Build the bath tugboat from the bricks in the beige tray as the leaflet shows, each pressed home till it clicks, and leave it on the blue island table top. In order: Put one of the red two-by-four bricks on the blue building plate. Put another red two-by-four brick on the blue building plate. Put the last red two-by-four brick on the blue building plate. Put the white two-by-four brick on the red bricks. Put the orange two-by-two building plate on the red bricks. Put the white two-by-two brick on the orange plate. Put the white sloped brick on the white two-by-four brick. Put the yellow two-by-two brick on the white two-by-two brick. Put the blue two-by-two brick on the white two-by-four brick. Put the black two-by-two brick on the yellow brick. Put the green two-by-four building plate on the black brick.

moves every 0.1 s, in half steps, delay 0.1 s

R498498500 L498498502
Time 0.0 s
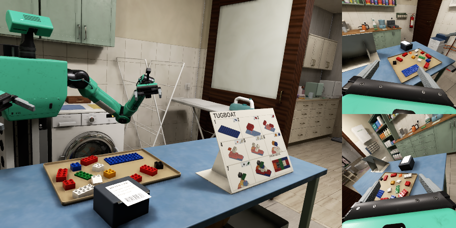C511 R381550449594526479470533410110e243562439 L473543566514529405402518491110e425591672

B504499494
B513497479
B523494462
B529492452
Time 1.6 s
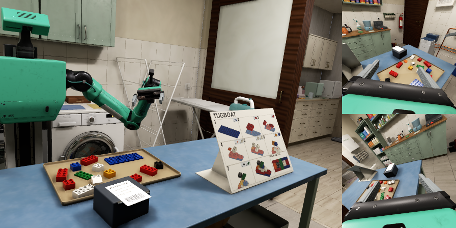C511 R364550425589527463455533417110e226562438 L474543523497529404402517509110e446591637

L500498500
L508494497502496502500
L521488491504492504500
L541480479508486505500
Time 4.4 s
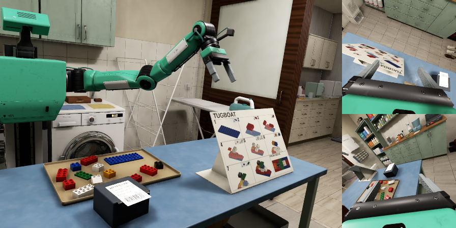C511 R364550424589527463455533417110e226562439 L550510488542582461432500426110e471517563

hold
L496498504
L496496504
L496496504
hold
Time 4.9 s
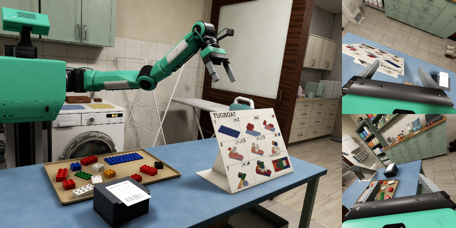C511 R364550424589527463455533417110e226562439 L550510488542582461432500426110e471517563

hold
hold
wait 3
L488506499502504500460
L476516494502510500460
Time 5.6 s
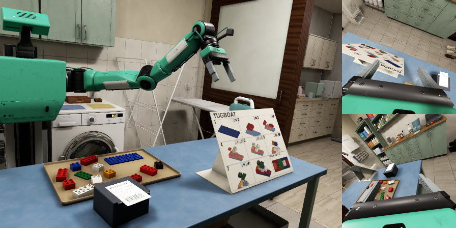C511 R364550424589527463455533417110e226562439 L550510488542582461432500427109e471517563

L459534487502520500460
L443550480504530500461
L432560476506538502500e507562510
L424564473508540501500
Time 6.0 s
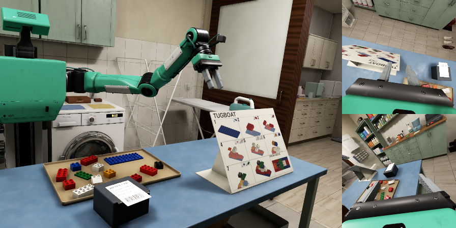C511 R364550424589527463455533417110e226562439 L540519484535583457420502440039e473526567

L420568473508542501500
L418568473506542502500
L418568473506542502500
L420568473508542501500
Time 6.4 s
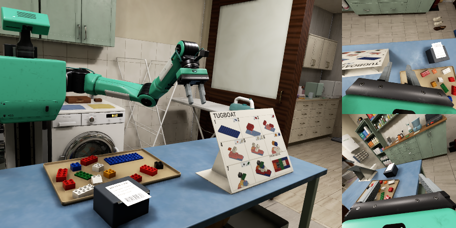C511 R364550424589527463455533417110e226562439 L523534478521586453406505467040e474539570

L420570473508542503500
L420568473506542504500
L420568475506542502500
L418568475506542502500e489540485
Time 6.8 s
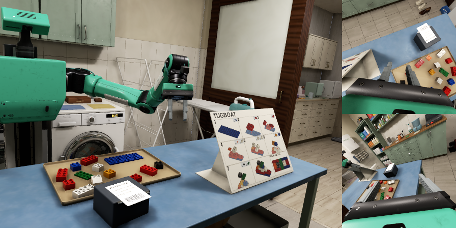C511 R364550424589527463455533417110e226562439 L506549472505589454400505498040e473548570

L420566475508540501500e485542479
L420568477508540501500
L422568477506542502500
L422568477506542502500
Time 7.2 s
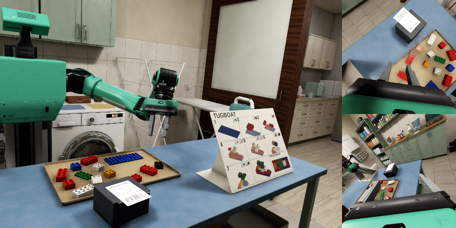C511 R364550424589527463455533417110e226562439 L488565466491591460404503529040e470557568

L427570479506538502500
L433574482506534502500
L453578487504524500500
L474576494502514500500
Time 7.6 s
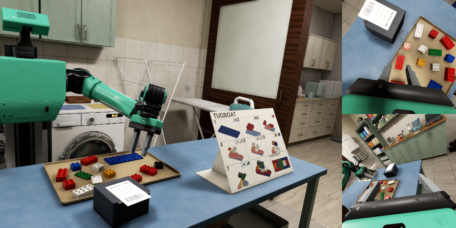C511 R364550424589527463455533417110e226562439 L473581461480593468416501554040e467564564

L490556501
L498534502
L500514502500500500500
hold
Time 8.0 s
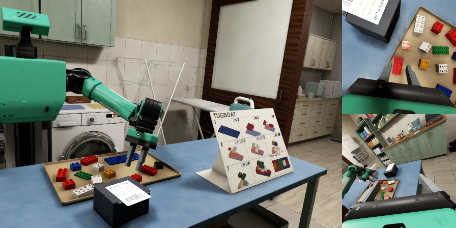C511 R364550424589527463455533417110e226562439 L471592461479593469418500557040e465569564

hold
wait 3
L502498502
hold
hold
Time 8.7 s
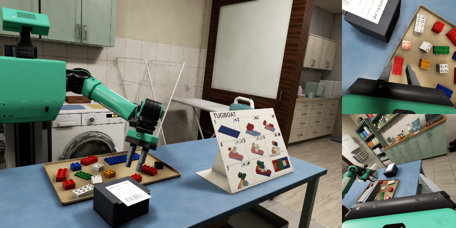C511 R364550424589527463455533417110e226562439 L472592461479593469418500557040e465569564

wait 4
Le502494498
Le514470507
L500496502e523452515
Le525444514
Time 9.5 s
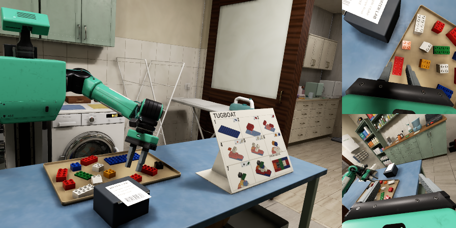C511 R364550424589527463455533417110e226562439 L472592461479593470418500557040e466567565

Le521446513
Le518442507
Le515446509
Le512446505
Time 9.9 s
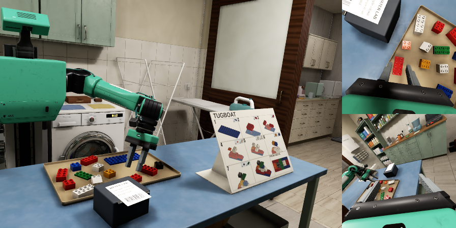C511 R364550424589527463455533417110e226562439 L471592461479593470418500557040e471555569

Le510444501
Le508442501
L500496502e506444496
Le502454496
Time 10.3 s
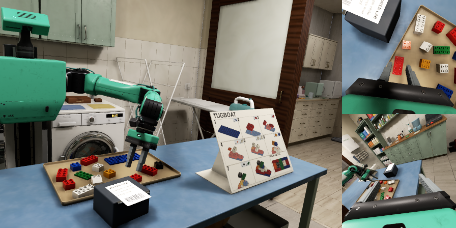C511 R364550424589527463455533417110e226562439 L472592461479593470418500557040e474542570

hold
hold
hold
hold
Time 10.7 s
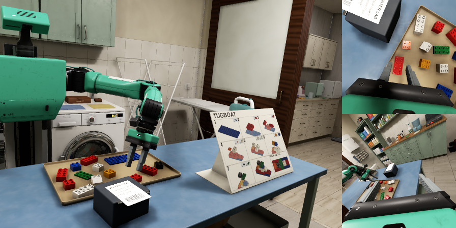C511 R364550424589527463455533417110e226561439 L472592461479593470418500557040e474536570

hold
L498510502500500500497
L498524502
L500536502
L500540502500500498500
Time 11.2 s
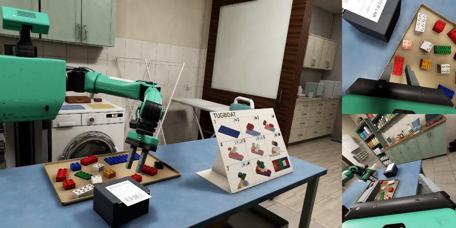C511 R364550424589527463455533417110e226561439 L471595461478593470418500557037e474537570

L500534502
L498524502
L498510502
hold
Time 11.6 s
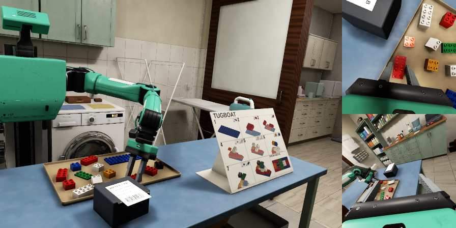C511 R364550424589527463455533417110e226561439 L472603461479593470418500557037e474541570

hold
L500498502500500500463
hold
hold
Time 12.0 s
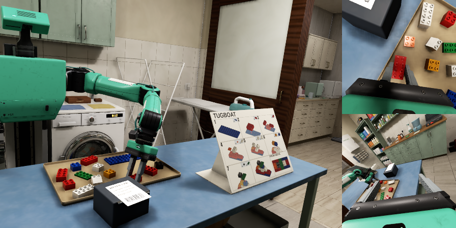C511 R364550424589527463455533417110e226561439 L472603461479593470418500557031e474541570

hold
L498496502
L498486502
L498474502
L497454508498502500500
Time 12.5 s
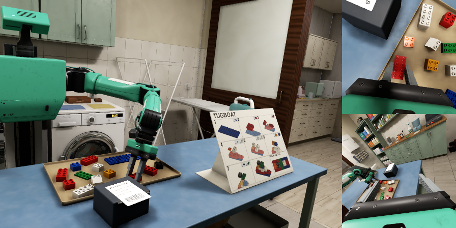C511 R364550424589527463455533417110e226561439 L472601461479593470418500557030e474540570

L493442522500504500500
L487456555500508500500
L481480581500514500500
L480496595500516502500
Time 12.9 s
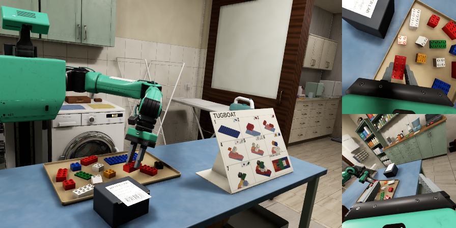C511 R364550424589527463455533417110e226561439 L470592469478593470421501561030e476537576

L478502598500516502500
L478504598502516502500e503492582
L476502598502518500500
L476502598500518500500
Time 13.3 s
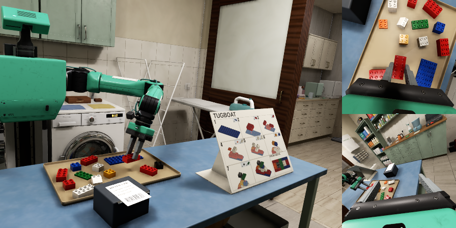C511 R364550424589527463455533417110e226561439 L465592490474593473428500570030e477536595

L478504596500516502500
L481510587502514502500
L482516571502512500500
L489522543
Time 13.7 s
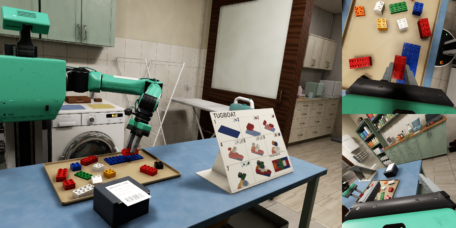C511 R364550425589527463455533417110e226561439 L461594509472593476437500577030e476535613

L495520514500502500500
L498514502
hold
hold
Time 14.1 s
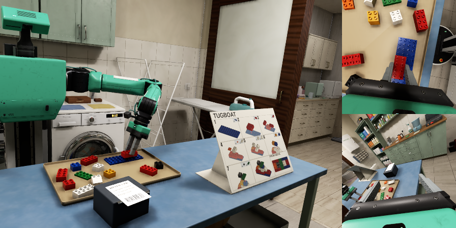C511 R364550424589527463455533417110e226561439 L460598512471593477438500579030e475536617

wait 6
L498498500
hold
L498498500
hold
hold
L498504502
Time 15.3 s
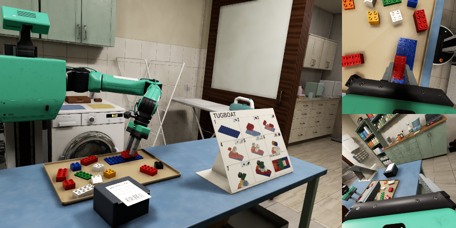C511 R364550424589527463455533417110e226561439 L460598512471593477438500579030e475536617

L498508502
L498508502
L498506502
L498506502
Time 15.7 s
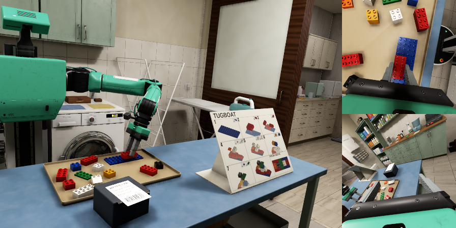C511 R364550424589527463455533417110e226561439 L460599512471593477438500579030e475537617

L498506502
L500508502
L500514502
hold
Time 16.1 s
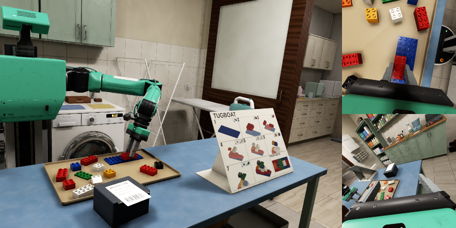C511 R364549424589527463455533417110e226561439 L460600512471593477438500579030e475537617

hold
L500516502
L500516502502500500500
hold
hold
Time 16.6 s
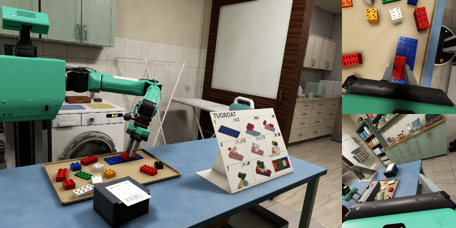C511 R363550424589526463455533417110e226561439 L460600512471593477438500579030e474537617

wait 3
L500520502
L500524502
L500526502504500496500
hold
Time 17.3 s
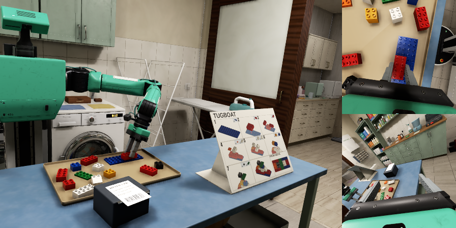C511 R363549425589526463455533417110e226561439 L460601512471593477438500579031e475538617

L500520502500500500500
L500520502496500506500
hold
hold
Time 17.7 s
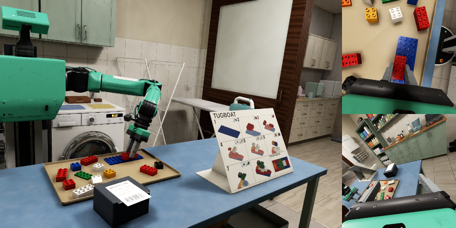C511 R363550424589526463455533417110e226562439 L460601512469592476439500579031e474538617

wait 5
L500506502
L500496502
L498490502
L498488502
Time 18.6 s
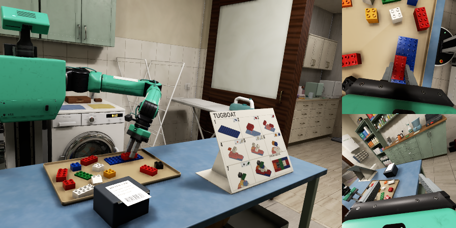C511 R364550424589527463455533417110e226562439 L460601512469592476439500579031e474538617

L498494502
L498500502
L498504502
L500504502
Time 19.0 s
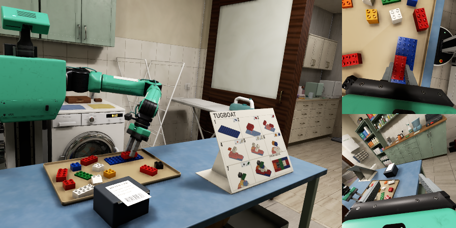C511 R364549425589527463455533417110e226561439 L460600512469592476438500579031e474538618

L500506500
L498506500
L498508502
L498512502
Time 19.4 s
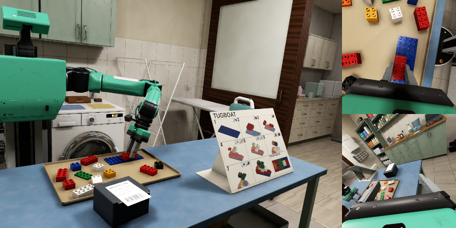C511 R364550424589527463455533417110e226561439 L460601512469592476438500579031e474538618

L498514502
hold
hold
hold
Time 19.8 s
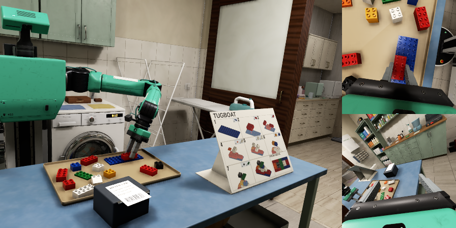C511 R363550424589527463455533417110e226561439 L460601512469592475438500579031e474538618

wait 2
L498518502
L498524502
L498522502504500498500
L498518502504500496500
L498518502500500500500e502496494
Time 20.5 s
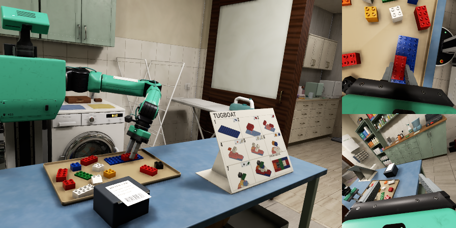C511 R363549425589526463455533417110e226561439 L460602512469592476438500579031e474538617

L498518502496500504500e500498500
L498518502494500504500e498506504
hold
hold
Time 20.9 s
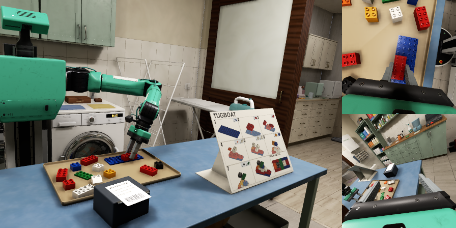C511 R363550424589526463455533417110e226562439 L460602512467591475439499579031e474538617

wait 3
L498506500
L498494500
L498480500
L498466502
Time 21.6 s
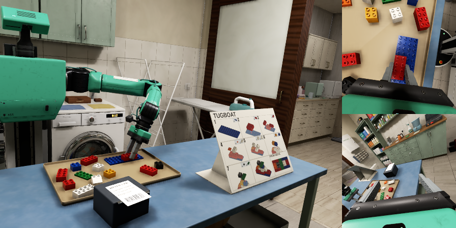C511 R364550424589527463455533417110e226562439 L460602512467591475438499579031e474538618

L504446508500492500500
L515436511500480500500
L527452516500464500500
L538480524500452500500
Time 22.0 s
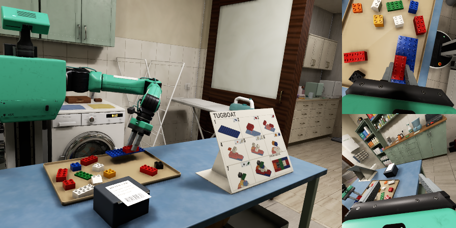C511 R364549424589527463455533417110e226561439 L462592513469591472433500574031e474535621

L542494527500448500500
L544500527500446500500
L544502527500446500500
L544502527500446498500
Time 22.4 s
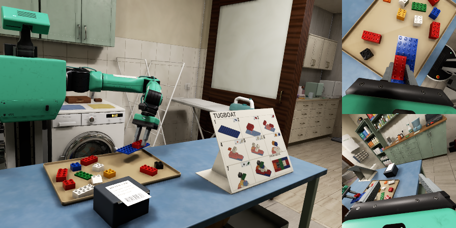C511 R364549425589527463455533417110e226561439 L471589518482591463410500544031e470533631

L542500529500446498500
L542500529498446500500
L544500529498446500500
L544500529500448500500
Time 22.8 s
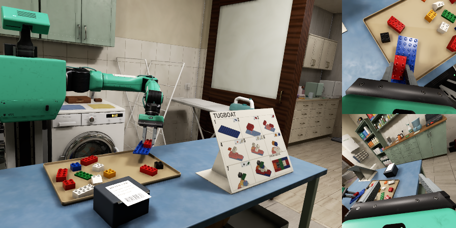C511 R364550424589527463455533417110e226561439 L481590524498591458400500504031e467533639

L544500531500446500500
L544500531500446500500
L542500531500446500500
L540502534500446500500
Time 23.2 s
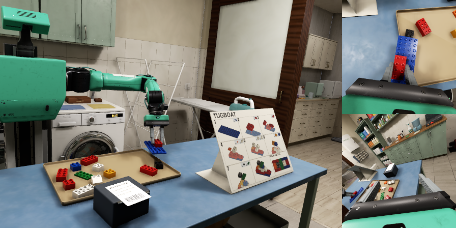C511 R364550424589527463455533417110e226561439 L491590531515591461407500464031e465532643

L542502533500446500500
L542500533500446500500
L540500534500446500500
L540506534500448500500
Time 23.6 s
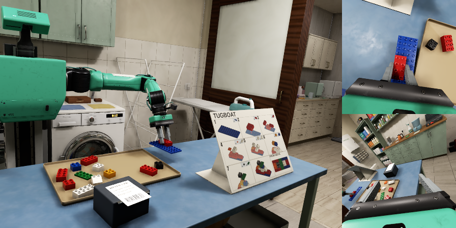C511 R364550425589527463455533417110e226561439 L500591538528591470428499430031e464532644

L534524528500456500500
L525540522500466500500
L513540513500480500500e509502487
L502530504e507498490
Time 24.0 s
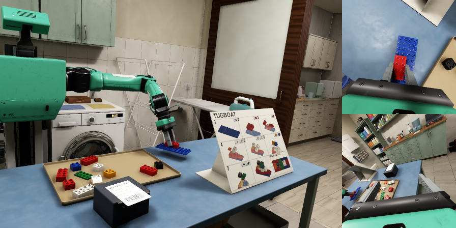C511 R364550424589527463455533417110e226561439 L508596544537591481456499410031e465533643

L498520500
L498514502
L498510502
L498508500
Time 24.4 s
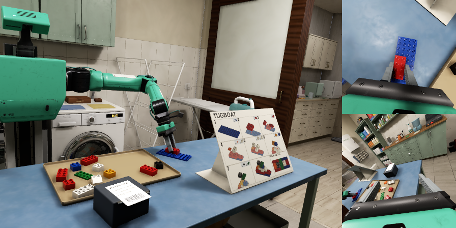C511 R364550424589527463455533417110e226561439 L509602544537591482458499409030e465533642

L498506500
L496506500
hold
L498508500500500500500
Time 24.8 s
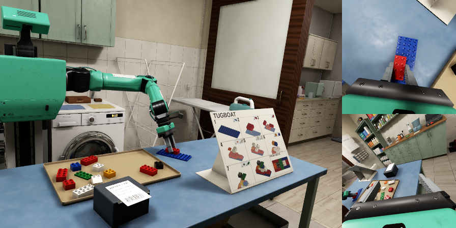C511 R364549425589527463455533417110e226561439 L509603544537591482458499409030e465533642

hold
hold
L498502500
L498498500500500502511
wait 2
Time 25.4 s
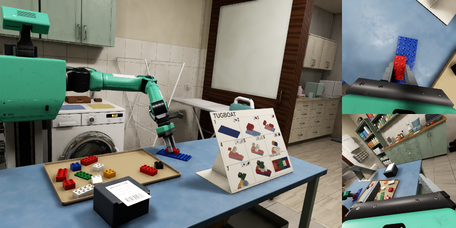C511 R364550424589527463455533417110e226561439 L508603544538591482458499409040e465533642

hold
L496494502
L498484502
L498468500500500500533
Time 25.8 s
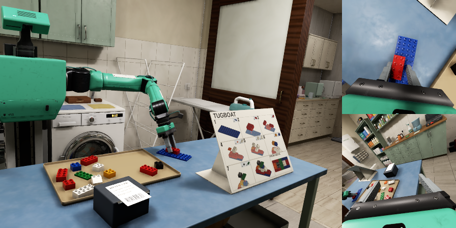C511 R364550424589527463455533417110e226561439 L508602544537591482458499409041e465533642

L494444492500506500500
L491428481500516500500
L483444457502532500500
L476474437502548500500
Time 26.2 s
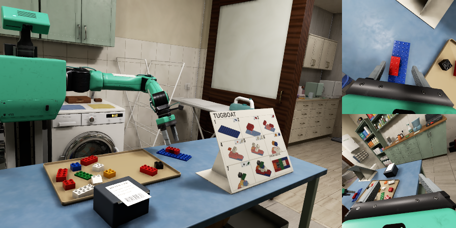C511 R364549425589527463455533417110e226561439 L507591541535591479451499413074e465532643

L473492430502554500500
L471498430502556500500
L470498432502556500500
L470498432500556500500e521500451
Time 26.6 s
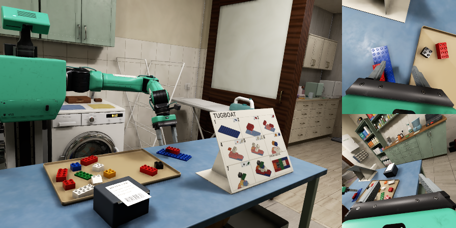C511 R364550424589527463455533417110e226561439 L502589526524592468420500440074e469533635

L472498434500554500500
L470498434502554500500
L470498434502554502500
L470498434500556502500
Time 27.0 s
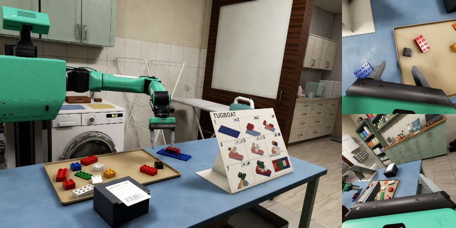C511 R364550424589527463455533417110e226561439 L495589511509592463403501477074e473533624

L470498434500556500500
L470498436502554498500
L470498436502554498500
L470498438502554500500
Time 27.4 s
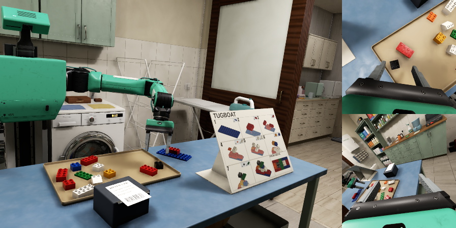C511 R364550424589527463455533417110e226561439 L489589496494593463402500518074e476535610

L472502442502552500500e505502424
L477510449500546500500
L486518469500528500500
L493522488500512500500
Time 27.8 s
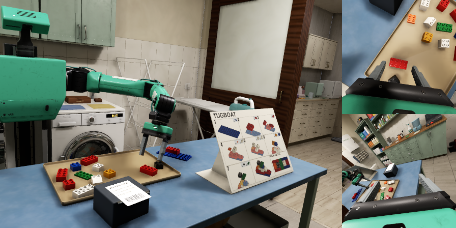C511 R364550424589527463455533417110e226561439 L484591484481593469415500552074e477536594

L498514500
hold
hold
hold
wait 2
